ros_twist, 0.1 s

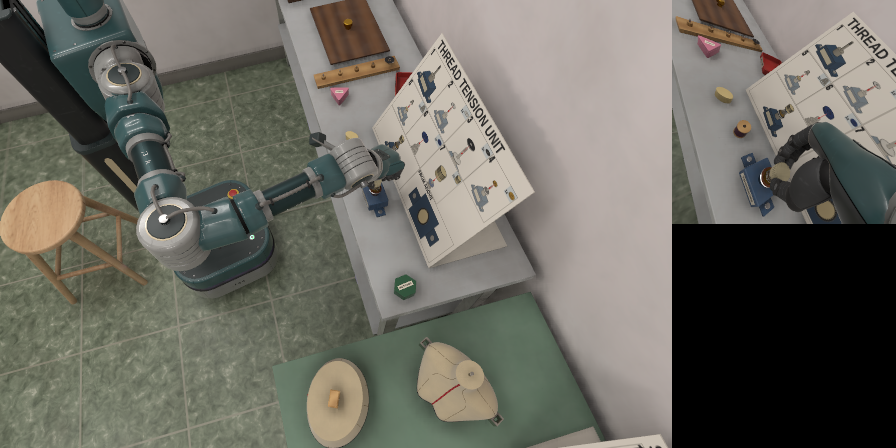R 461 -454 888, 0 0 -100, 90 43 0, 15, tips 16 31 124, 23 61 125, 7 62 125, -9 41 57, -21 41 52. Base. Camera 190 -891 1690, 16 42 -89, 90 -44 -5

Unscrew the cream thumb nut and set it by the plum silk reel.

twist: {linear: {x: 0.004, y: 0.003, z: 0.000}, angular: {x: 0.00, y: 0.01, z: 1.69}}
gripper: {position: 0.000}
thumb: {thumb_x: 0.000, thumb_y: 0.000, thumb_z: 0.000}
index: {index_x: 0.000, index_y: 0.000, index_z: 0.000}
middle: {middle_x: 0.000, middle_y: 0.000, middle_z: 0.000}
ring: {ring_x: 0.000, ring_y: 0.000, ring_z: 0.000}
little: {little_x: 0.000, little_y: 0.000, little_z: 0.000}
cmd_vel: {linear: {x: 0.000, y: 0.000}, angular: {z: 0.00}}
